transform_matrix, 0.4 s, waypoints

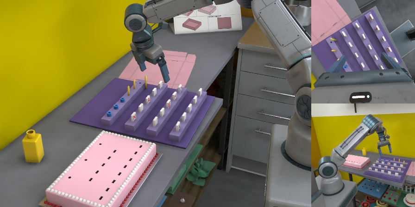R 577 -238 166, -18 -28 -94, -85 53 1, 110. Base. Camera 218 1014 804, 24 -83 -50, -96 -27 0
matrix: -0.499 -0.847 -0.184 0.577 -0.801 0.532 -0.275 -0.238 0.331 0.010 -0.944 0.166; gripper: 0.110
base: 0.000 0.000 0.000

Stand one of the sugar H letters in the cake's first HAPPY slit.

matrix: -0.863 -0.415 -0.288 0.616 -0.396 0.910 -0.125 -0.245 0.313 0.006 -0.950 0.160
